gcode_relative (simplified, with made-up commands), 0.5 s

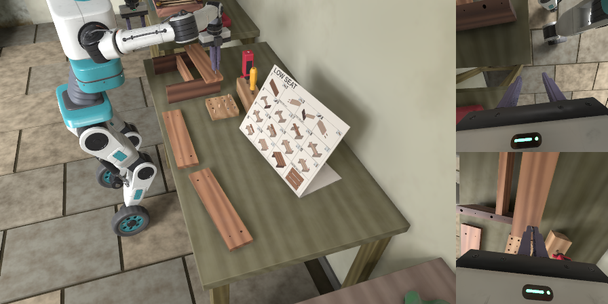R 519 -174 135, 0 0 -100, 100 0 0, 6. L 298 281 118, 0 0 -100, -100 8 0, 56. Base. Camera -66 -1475 998, 32 64 -70, 90 -44 0

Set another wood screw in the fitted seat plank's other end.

T1 G91 G1 X0.8 Y0.1 Z-12.7 A0.3 B0.2 C0.0 S21.4
